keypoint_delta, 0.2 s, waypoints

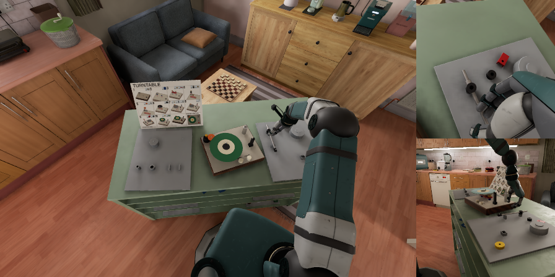R 359 813 543, -47 87 -16, 72 48 50, 20, tips 15 29 124, 24 64 125, 7 64 125. Base. Head 32 58. Camera 903, 0 85 53, 100 0 0

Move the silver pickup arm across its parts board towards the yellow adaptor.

R516508501483490511493498505t500500500i500501500m500500500 B500500500 E501500
